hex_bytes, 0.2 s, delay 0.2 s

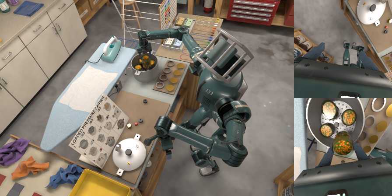R -137 1167 1291, 0 100 0, 99 0 13, 63. L -15 986 444, 0 100 0, -23 0 97, 110. Base. Camera 1409, -9 79 60, 99 11 0

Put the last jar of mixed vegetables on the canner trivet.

7F67FF97880080080082F800800800800800800000800800800
